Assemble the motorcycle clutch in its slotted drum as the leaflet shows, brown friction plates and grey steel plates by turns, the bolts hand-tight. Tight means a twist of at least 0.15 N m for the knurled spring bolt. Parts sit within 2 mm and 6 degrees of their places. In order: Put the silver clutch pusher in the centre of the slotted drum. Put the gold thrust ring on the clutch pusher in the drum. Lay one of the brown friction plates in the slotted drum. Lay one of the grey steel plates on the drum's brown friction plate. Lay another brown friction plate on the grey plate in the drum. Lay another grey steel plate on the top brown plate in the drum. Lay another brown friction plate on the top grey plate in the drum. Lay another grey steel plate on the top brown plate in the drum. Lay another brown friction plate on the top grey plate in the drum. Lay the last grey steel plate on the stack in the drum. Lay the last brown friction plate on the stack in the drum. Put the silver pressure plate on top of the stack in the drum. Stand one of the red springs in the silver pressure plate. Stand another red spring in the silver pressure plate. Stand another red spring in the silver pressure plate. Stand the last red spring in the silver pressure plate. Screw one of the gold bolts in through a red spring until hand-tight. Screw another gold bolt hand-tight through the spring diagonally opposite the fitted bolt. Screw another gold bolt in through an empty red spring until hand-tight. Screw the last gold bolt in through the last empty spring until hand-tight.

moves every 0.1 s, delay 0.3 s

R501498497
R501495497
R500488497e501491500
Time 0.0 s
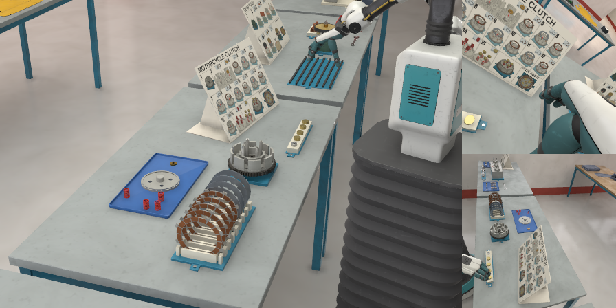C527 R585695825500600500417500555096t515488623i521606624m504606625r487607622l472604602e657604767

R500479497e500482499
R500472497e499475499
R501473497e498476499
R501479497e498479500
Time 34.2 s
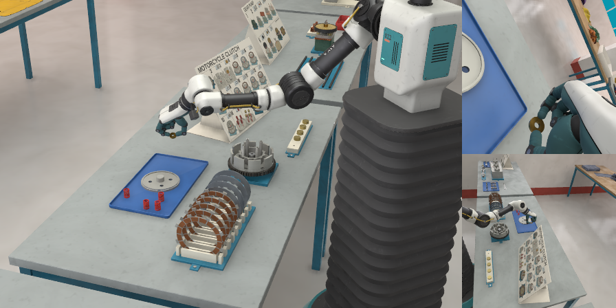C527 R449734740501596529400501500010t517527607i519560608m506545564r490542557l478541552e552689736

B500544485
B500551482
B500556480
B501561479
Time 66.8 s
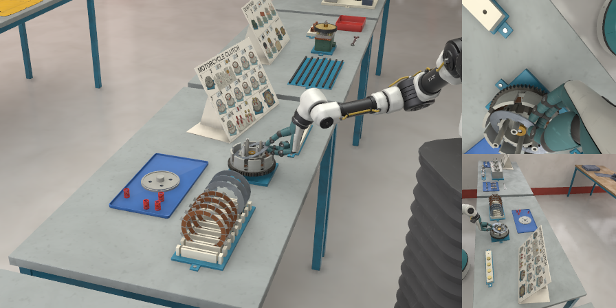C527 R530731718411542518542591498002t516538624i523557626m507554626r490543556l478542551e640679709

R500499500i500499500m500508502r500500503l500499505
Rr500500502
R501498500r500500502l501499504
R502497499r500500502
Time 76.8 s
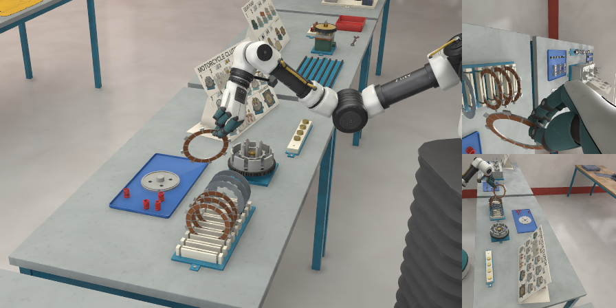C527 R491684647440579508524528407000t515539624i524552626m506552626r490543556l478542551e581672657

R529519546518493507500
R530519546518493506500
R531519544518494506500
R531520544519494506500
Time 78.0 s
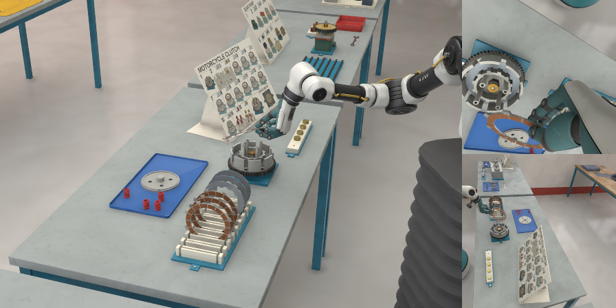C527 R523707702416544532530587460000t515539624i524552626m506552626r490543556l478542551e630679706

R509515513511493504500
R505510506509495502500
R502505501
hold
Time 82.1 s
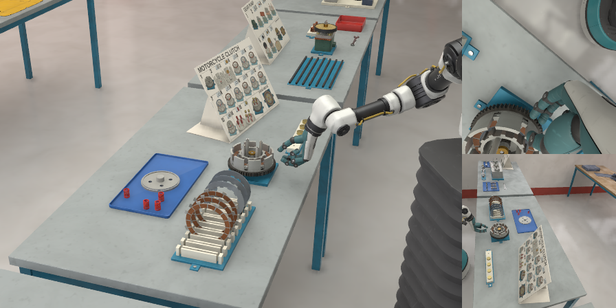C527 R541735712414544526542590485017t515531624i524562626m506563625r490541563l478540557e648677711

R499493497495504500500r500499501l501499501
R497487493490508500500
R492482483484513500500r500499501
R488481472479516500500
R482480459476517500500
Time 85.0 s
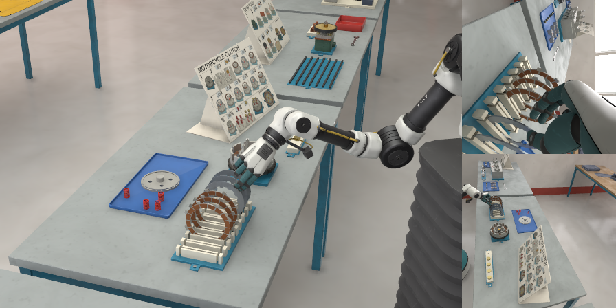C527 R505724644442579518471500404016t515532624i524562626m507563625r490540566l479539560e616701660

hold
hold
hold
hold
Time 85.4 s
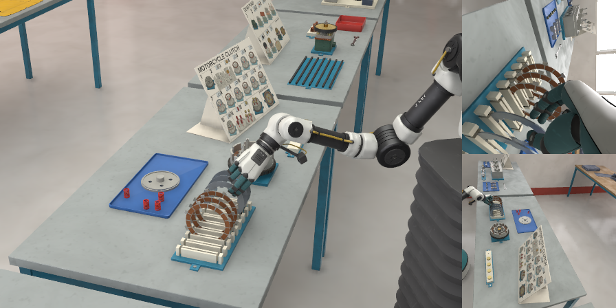C527 R502728645442579518471500404016t515532624i524562626m507563625r490540566l479539560e613700660

hold
R502498500
hold
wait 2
Rt500505500i500493500m500495500
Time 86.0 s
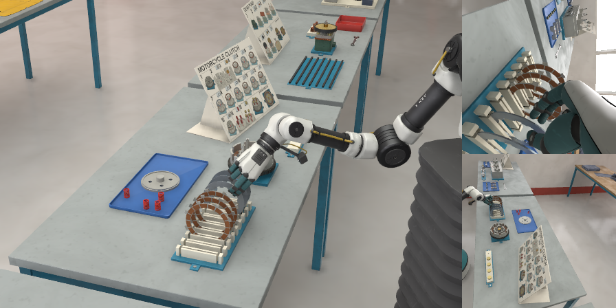C527 R503727645442579518471500404016t515532624i524562626m507563625r490540566l479539560e613700660

hold
Rt500505500i500493499m500495500
Rt500505500i500493499m500495500
Rt499504500m500495500
Rt499504500i500496500m500494500
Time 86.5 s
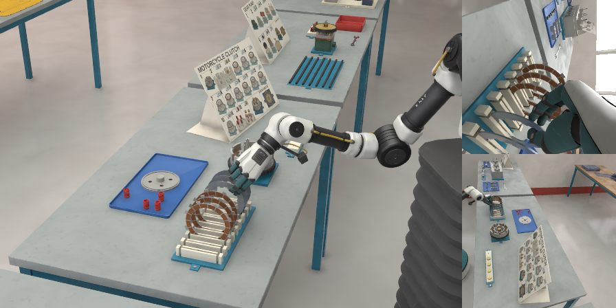C527 R503727645442579518471500404007t515536624i524557626m507559625r490540566l479539560e614700660

Rt500504499i499498499m499498499
Rt501511496i498495498m499497498r500500498l500501498
Rt502518492i497492496m499494496r500500497l500500497
R501498499t502519492i497490496m499492496l501500497
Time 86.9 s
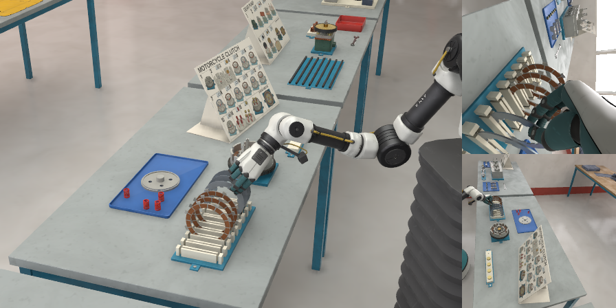C527 R503727645442579518471500404000t515538625i524553626m507553626r490540566l479539560e614700660

Rt502519492i498488495m499491495r500500497l501500497
Rr500500497
Rm500492496l500500498
Rr500500497l500500498
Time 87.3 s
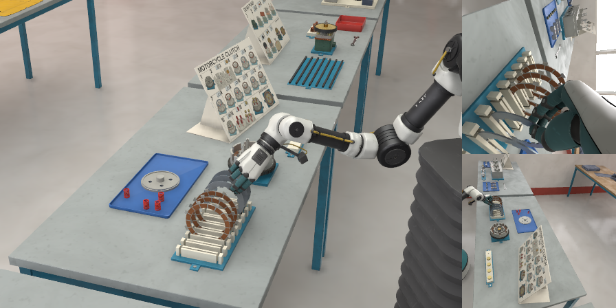C527 R503727645442579518471500404000t515541624i523553625m506553625r490540563l479539557e614700660

hold
Rr500501497l500501498
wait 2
Ri495489495r499501499l500501499
hold
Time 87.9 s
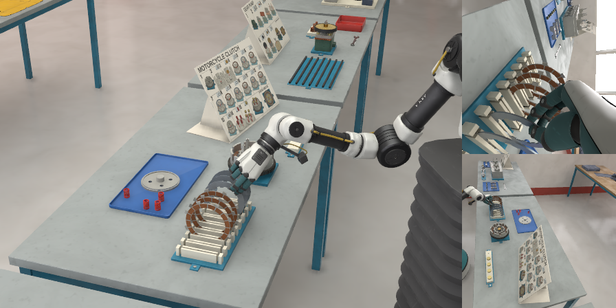C527 R503727645442579518471500404000t516540624i526552625m506552624r491540558l479540553e614700660

R501496499
R501485499r500501499l500501499
R501471499
R501459499502500500500
R502454499504498501500
R501448498508495501500
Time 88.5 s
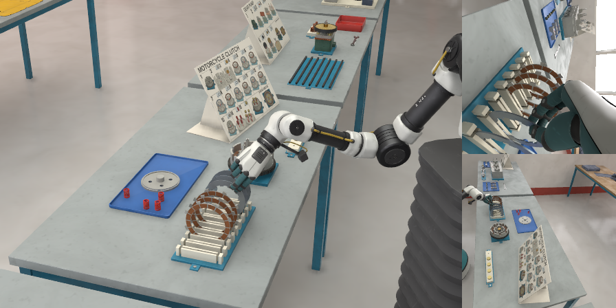C527 R503724645442579518471500404000t515541624i523552625m506552625r490542557l478542551e613700660

R500444497513493502500
R498446497516492503500
R497453496517492504500
R496463497518492504500
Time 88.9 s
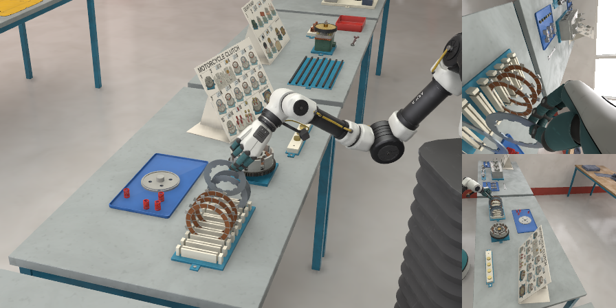C527 R503706645440577521475507403000t515541624i523552625m506553625r490542556l478542551e609697661

R495474497519492505500
R497485502518492505500
R500494508518492505500
R506501517518492504500
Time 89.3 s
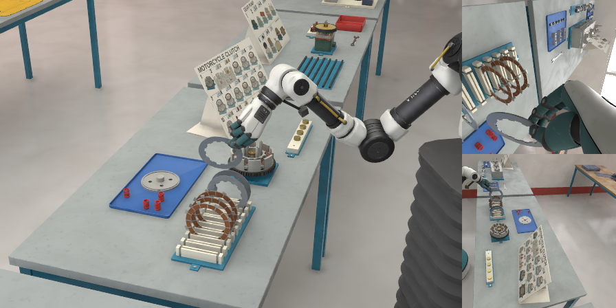C527 R501690645433567531485528405000t515541624i523552625m506553625r490542556l478542551e599692653

R510506524518492503500
R515509531518491502500
R517510536518491501500
R520513540518491500500
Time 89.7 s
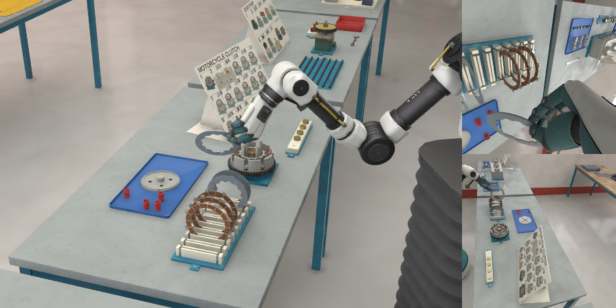C527 R501688649425555538493550414000t515541624i523552625m506553625r490542556l478542551e599692649

R521515543518491500500
R524516545519490500500
R525517547519490500500
R526518549518490499500
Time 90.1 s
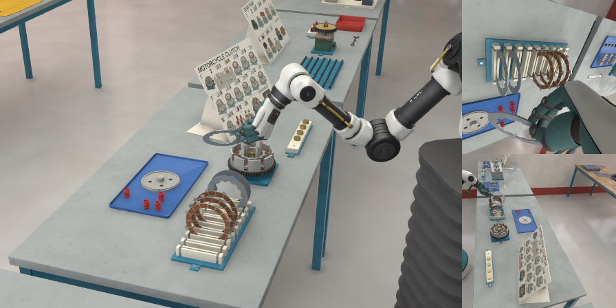C527 R507693664420544540502569428000t515541624i523552625m506553625r490542556l478542551e606696660

R526519550518491499500
R526519550518491499500
R525520548518491500500
R524521546518490500500
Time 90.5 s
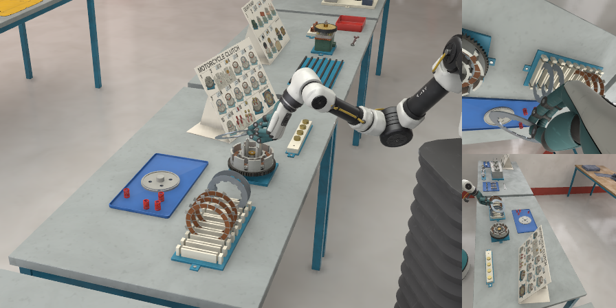C527 R516700684414534539511585448000t515540624i523552625m506553625r490542556l478542551e620695682

R523522544518490500500
R521522539517491499500
R517522532515492500500
R511520521512494500500
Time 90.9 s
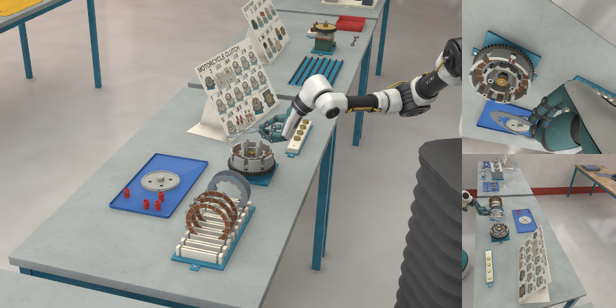C527 R525708703410526535516595472000t515540624i523552625m506553625r490542556l478542551e637682705

R506516512508495500500
R503508504504498500500
R501502501502499500500
hold
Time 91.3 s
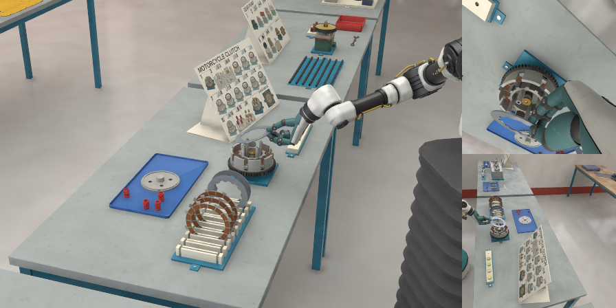C527 R531717714407520530518598492000t515540624i523552625m506553625r490542556l478542551e646671715

R500499499m500493497r500501499
hold
hold
hold
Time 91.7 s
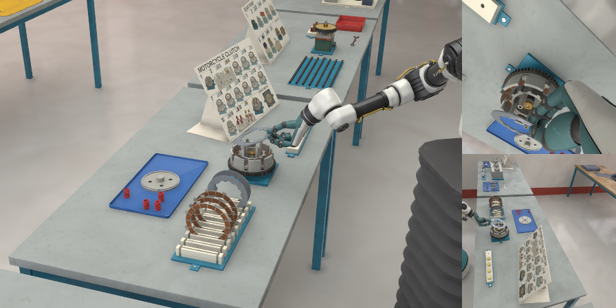C527 R531718715406519528518598495000t515540624i523552625m506553625r490542556l478542551e647673714

R499499499
hold
hold
hold
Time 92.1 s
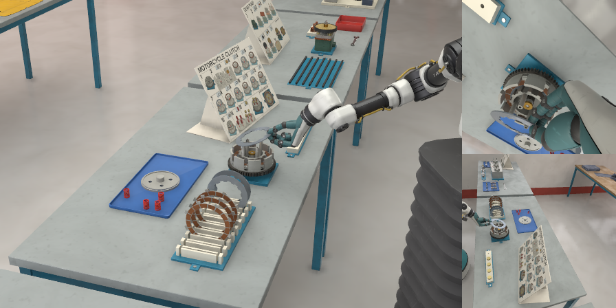C527 R531719715406519529518598495000t515540624i523552625m507553625r490543556l478542551e647673714

R499502499498500503500
R498507500496499505500
R498513500495499503500
R498516500496499500500
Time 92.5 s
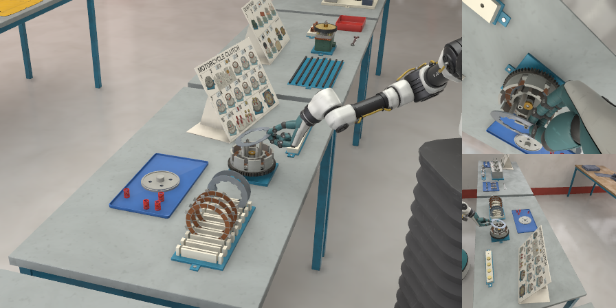C527 R531719715406519529518598494000t515540624i523552625m507553625r490543556l478542551e647673713

R498516500497499497500
R498515499498500495500
R499510499498500493500
R500505499499499491500
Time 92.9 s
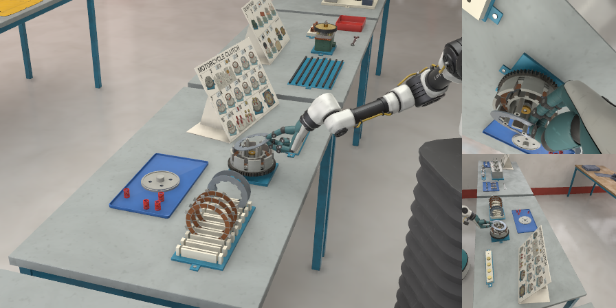C527 R530725716405518527516598489000t515540624i523552625m507553625r490543556l478542551e648676711

R501502499499499489500
R501501499498499487500
R500501499498499489500
R500500499499499491500
